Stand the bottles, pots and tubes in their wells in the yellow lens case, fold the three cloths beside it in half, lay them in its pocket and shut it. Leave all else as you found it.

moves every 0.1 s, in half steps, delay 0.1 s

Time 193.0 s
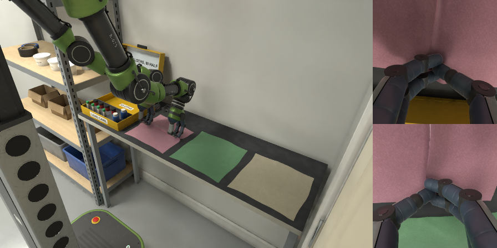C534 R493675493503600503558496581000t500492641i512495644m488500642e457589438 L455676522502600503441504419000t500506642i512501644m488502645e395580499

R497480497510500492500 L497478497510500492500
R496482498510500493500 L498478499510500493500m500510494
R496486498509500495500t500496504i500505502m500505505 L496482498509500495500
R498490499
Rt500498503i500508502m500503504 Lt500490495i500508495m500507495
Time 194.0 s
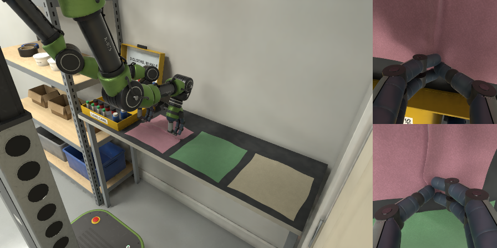C534 R493671493508599512558486580000t500491645i512506646m488506647e452592431 L455671522508599511442514420000t500509644i512498646m488498646e387586493

R496500498t500478500i500522500m500522500 Lt500529502i500465502m500466502
R497500497497500501500i500517500m500517500 L498500499497500501500t500526500i500473500m500474500
R495502496 L498502499i500480498m500480498
R495502496 L498502499
R495504496497500501500 L498502499497500501500t500502500
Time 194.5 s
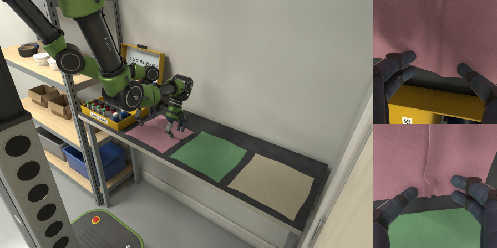C534 R493672493507599511558487580045t500468645i512530647m488531647e453592432 L454672521507599510442513420058t500540646i512465647m488465647e387585494

R495502496497500503500 L498502499497500503500i500497500
R495502496 L498504499m500499500
R495502496497500503500 L498504499497500503500
R495502496 L498504499497500503500
R495502496497500501500
